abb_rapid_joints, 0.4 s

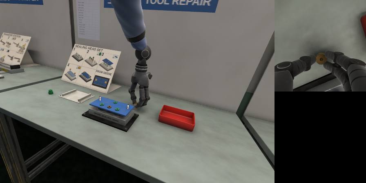R joints -21 130 -5 99 -54 31 -115, 632 -725 33, -1 0 -100, -64 -77 1, 19, tips 0 -21 176, 15 21 177, -15 19 177. Torso joints 517. Base. Camera 10 -823 351, 92 15 -37, 21 -97 11
MoveAbsJ [-20.8,129.6,-5.5,98.8,-53.8,31.4,-115.4], vmax, fine, tool0;
g_MoveTo 19.0;
Set_thumb [0.0,-21.4,175.9];
Set_index [15.2,21.0,177.3];
Set_middle [-15.2,19.1,176.8];
Set_torso [516.8];
Set_base [0.0,0.0,0.0];

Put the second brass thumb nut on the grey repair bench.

MoveAbsJ [-21.1,128.8,-5.5,99.3,-52.9,30.0,-114.9], vmax, fine, tool0;
g_MoveTo 4.3;
Set_thumb [0.0,-8.7,171.1];
Set_index [15.2,11.2,174.1];
Set_middle [-15.2,12.3,174.6];
Set_base [0.1,0.0,0.0];
